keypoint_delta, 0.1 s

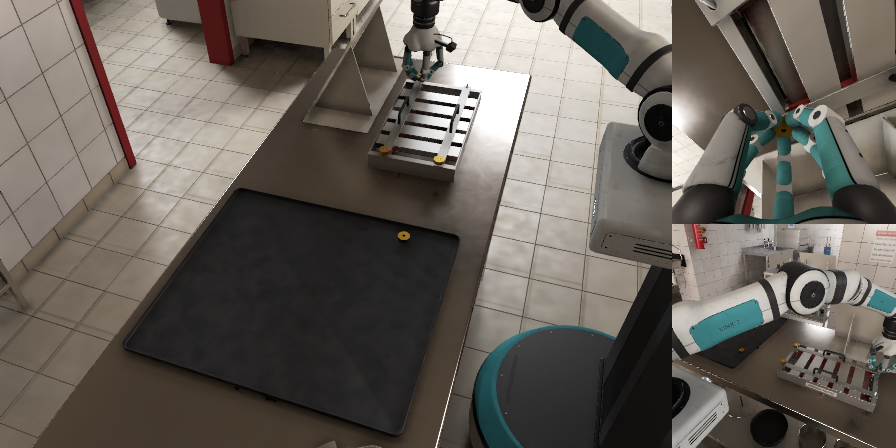R 207 867 1513, 0 100 0, -98 0 18, 21, tips 0 -18 145, 17 -6 145, 11 14 146, -11 15 146, -18 -6 146. Base. Camera 933, -3 69 72, 100 4 0

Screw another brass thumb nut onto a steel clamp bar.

R500500501480501490519501507t500507495i490502495m486493492r508487492l513510492 B500500500
